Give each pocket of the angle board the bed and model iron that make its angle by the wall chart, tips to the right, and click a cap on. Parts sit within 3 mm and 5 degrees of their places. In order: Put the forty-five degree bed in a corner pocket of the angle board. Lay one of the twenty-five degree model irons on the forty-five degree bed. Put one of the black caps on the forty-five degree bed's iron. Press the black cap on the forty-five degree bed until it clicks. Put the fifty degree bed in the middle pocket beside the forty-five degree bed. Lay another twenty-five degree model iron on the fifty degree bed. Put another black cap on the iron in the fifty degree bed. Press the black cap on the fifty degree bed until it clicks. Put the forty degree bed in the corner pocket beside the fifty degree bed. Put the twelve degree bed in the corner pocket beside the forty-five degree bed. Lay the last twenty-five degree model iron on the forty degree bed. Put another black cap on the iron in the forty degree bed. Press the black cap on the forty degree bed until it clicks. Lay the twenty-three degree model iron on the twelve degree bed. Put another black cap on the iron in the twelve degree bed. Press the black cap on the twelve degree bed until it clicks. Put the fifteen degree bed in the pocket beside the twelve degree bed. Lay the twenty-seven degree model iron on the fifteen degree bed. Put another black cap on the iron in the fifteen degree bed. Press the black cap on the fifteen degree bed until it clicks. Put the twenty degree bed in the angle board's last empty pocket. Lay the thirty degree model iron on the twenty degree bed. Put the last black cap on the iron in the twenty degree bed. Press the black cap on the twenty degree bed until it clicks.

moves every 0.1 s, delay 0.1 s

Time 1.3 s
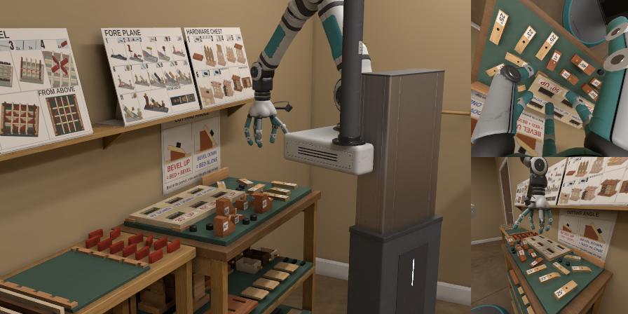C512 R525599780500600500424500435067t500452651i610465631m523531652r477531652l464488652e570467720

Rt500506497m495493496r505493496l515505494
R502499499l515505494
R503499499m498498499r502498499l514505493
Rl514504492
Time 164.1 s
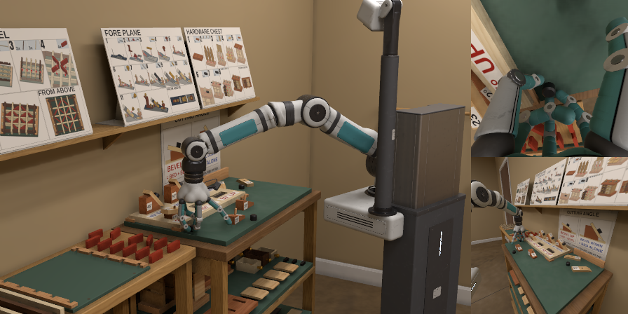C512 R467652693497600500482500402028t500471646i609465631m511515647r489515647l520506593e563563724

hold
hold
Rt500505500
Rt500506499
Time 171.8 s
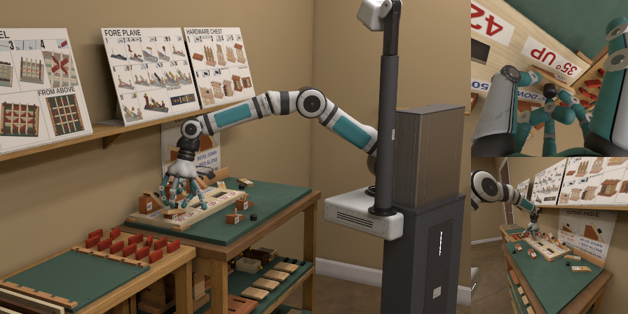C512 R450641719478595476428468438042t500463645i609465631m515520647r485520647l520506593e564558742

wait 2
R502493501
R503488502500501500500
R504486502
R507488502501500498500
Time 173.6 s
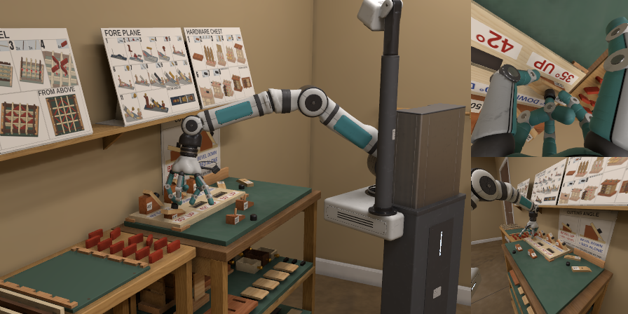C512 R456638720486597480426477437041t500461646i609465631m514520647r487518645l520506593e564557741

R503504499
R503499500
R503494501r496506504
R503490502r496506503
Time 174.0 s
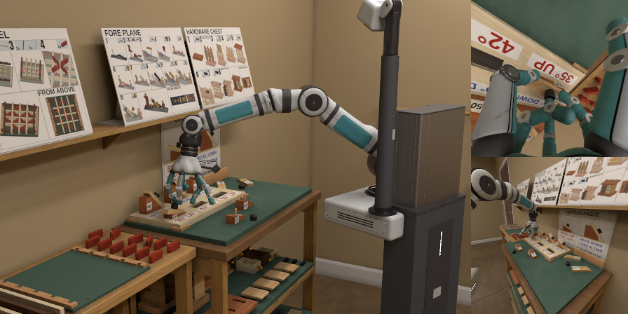C512 R457638720487597480426478437043t500461646i609465631m514520647r485520647l520506593e565557741

R505489502500501500500r498503501
R509493500500505499500r501498499
R514497498500510497500r503496498
R521500497500516496500r503496498
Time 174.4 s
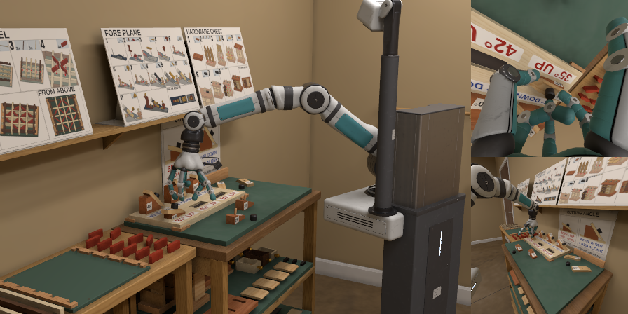C512 R459635720487597481422479441046t500461646i609465631m514520647r483523648l520506593e566555741

R527502497500521495500
R531502496501525494500
R533503495501527494500
R535503495501527494500
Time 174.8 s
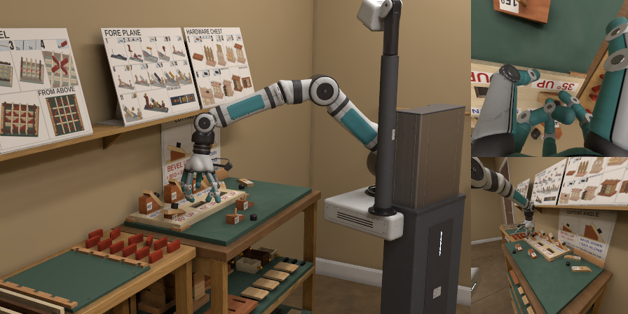C512 R470636719489598486406485469043t500461646i609465631m514520647r485520647l520506593e573548740

R535503495501527494500
R535503496501528495500
R533503496501527495500
R531503496501525496500
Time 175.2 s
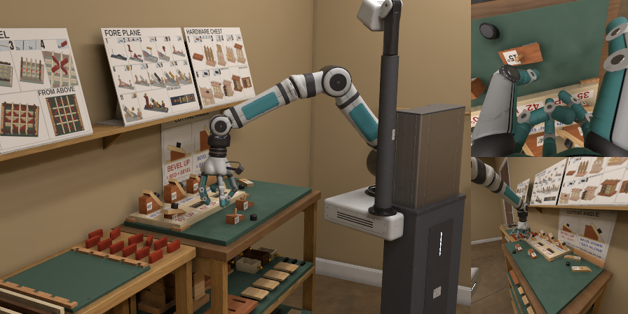C512 R485638717492599491401493509043t500461646i609465631m514520647r485520647l520506593e583541739

R527502496501523496500
R522501497501518497500
R516501498501513498500
R511501499501508499500
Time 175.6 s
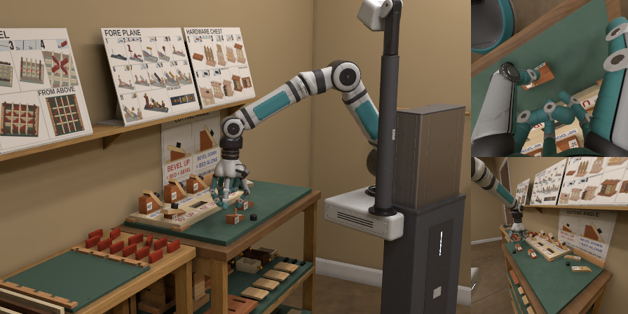C512 R495639716494600494408497539043t500461646i609465631m514520647r485520647l520506593e590536738

R507501499500505499500
R504501500500503499500
R503501500
R502500500500501500500
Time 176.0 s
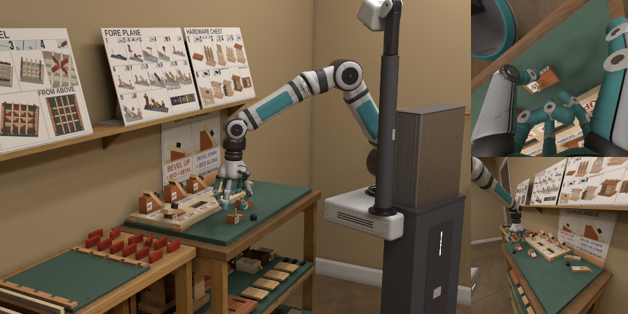C512 R497640716495600495411498545043t500461646i609465631m514520647r485520647l520506593e592536738

hold
hold
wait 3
R501506500500499500500
R500513500
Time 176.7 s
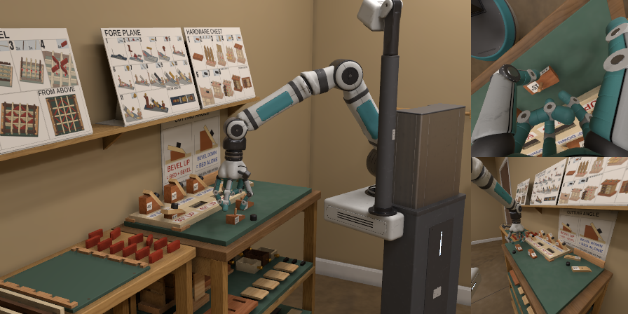C512 R497640716495600495411498546043t500461646i609465631m514520647r485520647l520506593e592536738

R499518499500499500500
R500519499
R502515499
R504509499
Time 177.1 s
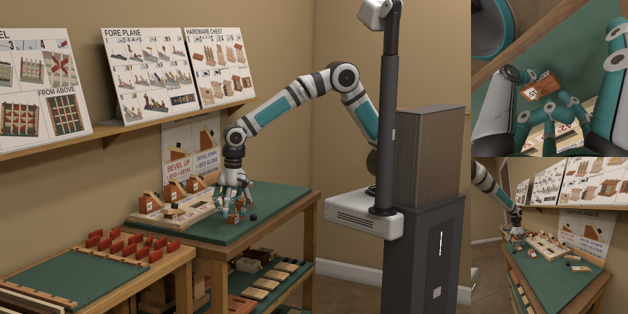C512 R497647715495600495411498545043t500461646i609465631m514520647r485520647l520506593e588537737

R503503499
hold
hold
Rt500511500
R501499501t500513501
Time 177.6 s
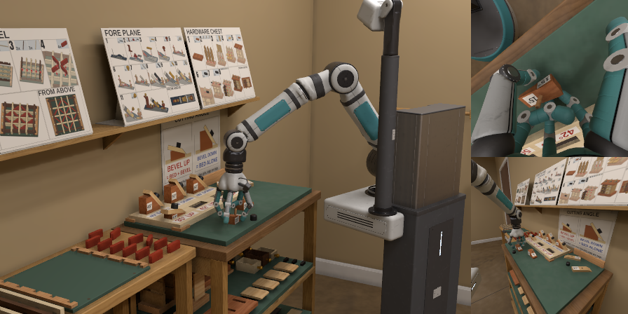C512 R497650715495600495411498545043t500461646i609465631m514520647r485520647l520506593e588538737

Rt500513500
Rt500509500
hold
Rt500507499m500499500r500499500
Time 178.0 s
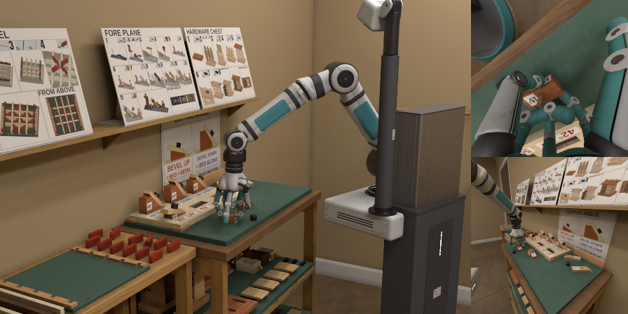C512 R497650715495600495411498545034t500474647i609465631m514520647r486520647l520506593e588538737

Rt500509498m500498500r500498500
Rt500510496m500497499r500497499
Rt500511495m499495499r500495498
Rt500510494m499493498r501493497
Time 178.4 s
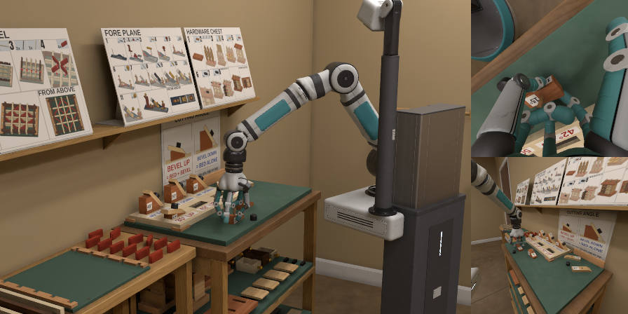C512 R498650715495600495411498545034t500478647i609465631m515522647r485522647l520506593e588538737

Rt500509494m499491497r501491497
hold
hold
hold
R502496500
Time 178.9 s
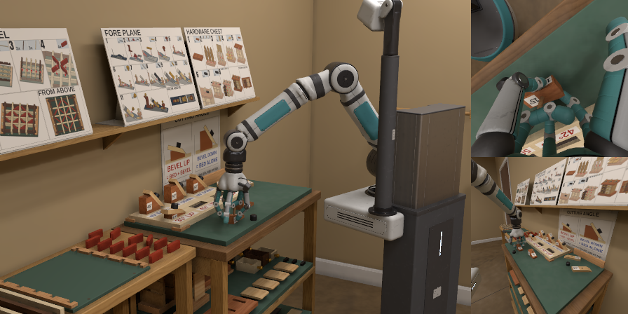C512 R497650715495600495411498545033t500478646i609465631m514521647r485521647l520506593e588538737

R501492500
R501489500
R501488500
R501488500
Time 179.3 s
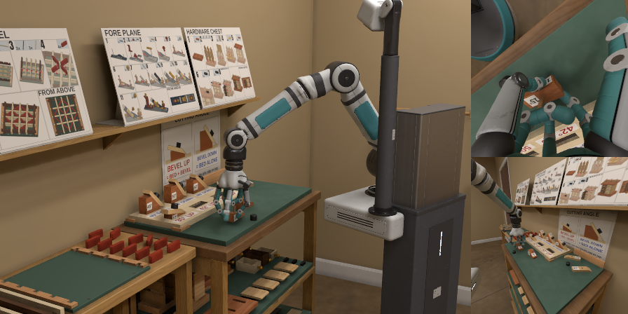C512 R497648715495600495411498545033t500478646i609465631m515521647r485521647l520506593e589537737

R501490500
R501493500
R501496500
hold
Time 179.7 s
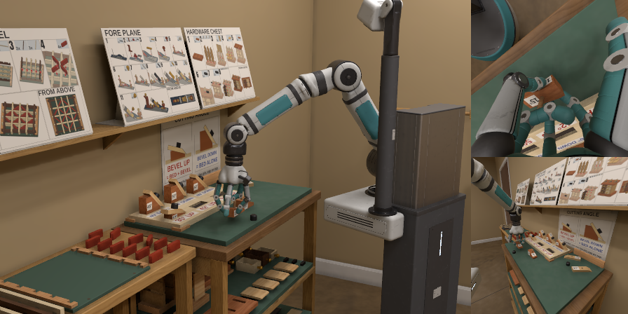C512 R498644715495600495411498545033t500478646i609465631m515521647r485521647l520506593e590536738

hold
R496497505
R489495511500500501500
R481494520500501503500
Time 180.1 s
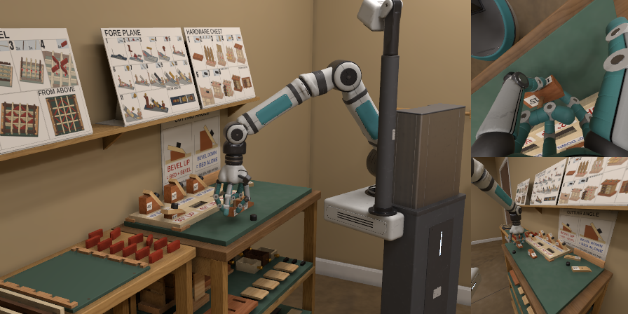C512 R497643716495600495411498545033t500478646i609465631m515521647r485521647l520506593e590536738

R474493527501501504500
R467493533501501505500
R463495536501501506500
R463498537501501506500
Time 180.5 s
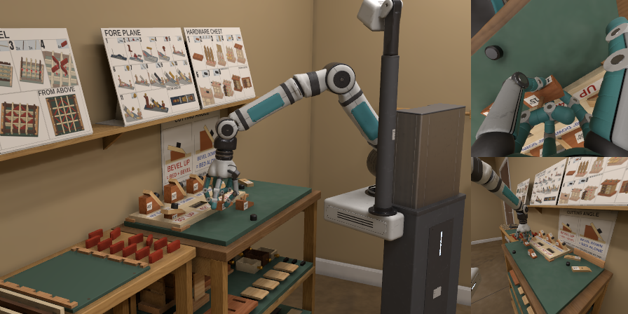C512 R485641726490599496411493546033t500478646i609465631m515521647r485521647l520506593e585539741

R465501535501501506500
R471502528501501505500
R479502521501501504500
R486502515500501503500
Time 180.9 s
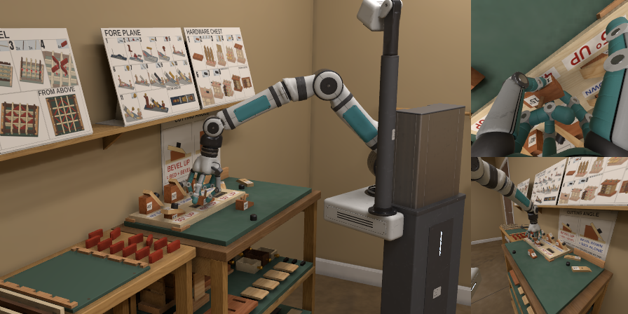C512 R470642740483598497413486547033t500478646i609465631m515521647r485521647l520506593e577545745

R491502510500501502500
R495501506
R499501502501500501500
hold
